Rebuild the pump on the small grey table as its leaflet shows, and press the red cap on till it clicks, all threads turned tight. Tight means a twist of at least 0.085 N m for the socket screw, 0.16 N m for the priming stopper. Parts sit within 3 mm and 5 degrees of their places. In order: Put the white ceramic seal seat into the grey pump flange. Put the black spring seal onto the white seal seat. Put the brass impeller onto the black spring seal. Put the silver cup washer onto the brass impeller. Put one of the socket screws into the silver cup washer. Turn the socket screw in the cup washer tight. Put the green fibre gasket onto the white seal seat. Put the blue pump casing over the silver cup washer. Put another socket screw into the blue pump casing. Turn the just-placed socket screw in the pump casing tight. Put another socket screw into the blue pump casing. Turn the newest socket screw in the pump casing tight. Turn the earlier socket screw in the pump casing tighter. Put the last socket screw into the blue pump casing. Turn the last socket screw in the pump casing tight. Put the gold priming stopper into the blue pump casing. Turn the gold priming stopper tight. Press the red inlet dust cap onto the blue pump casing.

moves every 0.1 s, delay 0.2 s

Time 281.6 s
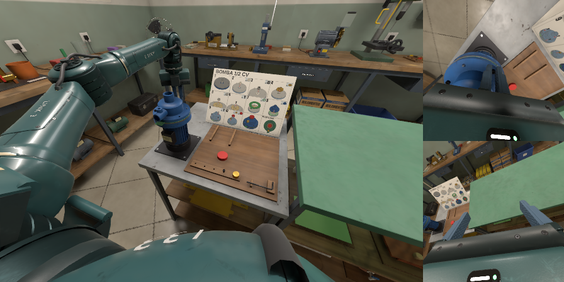C542 R635503231525550583592515463110e607544155 L465574393501600500600499503009e429529327 E520542

L501500500500536500500
L502500499500536500500
L501500499500535500500
L501500499500534499500
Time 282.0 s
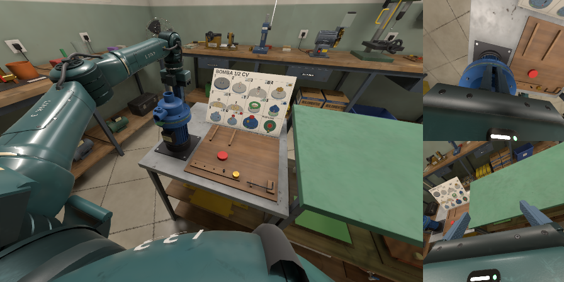C542 R634503231525550583592515463110e607544155 L466574392500600500588500452009e429529327 E520542

L501500500500526499500
L501500500500517500500
L501500500501513500500
L501500499501512500500
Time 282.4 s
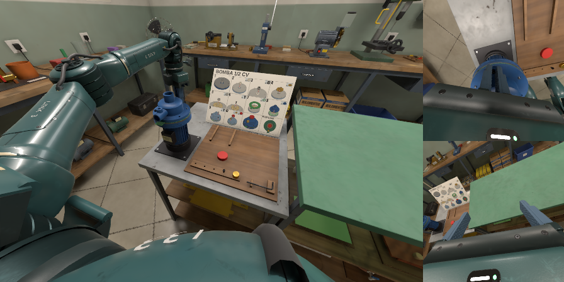C542 R634503231525550583592515463110e607544155 L466574392501600500562499422009e429529327 E520542

L500500499500512500500
L500500499499511500500
L501500500500506500500
L501500500500502500500
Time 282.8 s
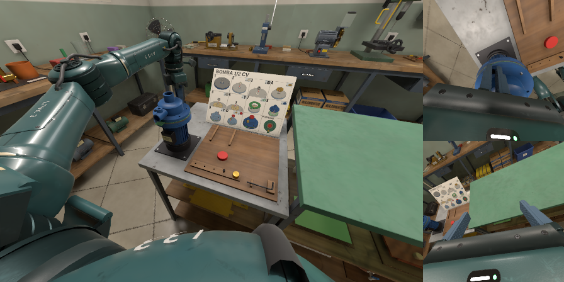C542 R634503231525550583592515463110e607544155 L466574392501600500547500412009e429529327 E520542

hold
hold
L501500500500500500510
L501500500500500500505
hold
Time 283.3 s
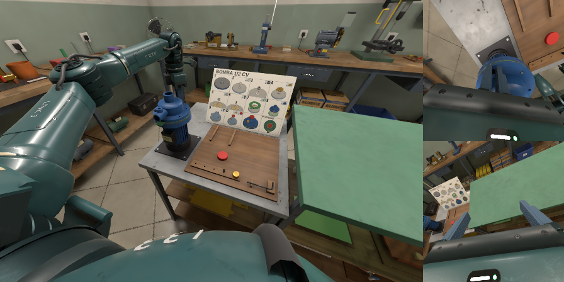C542 R634503231525550583592515463110e607544155 L466574392500600500545500411009e429529327 E520542

L499500499
L498500500500490500500
L498500501500471500500
L499500501500459500500
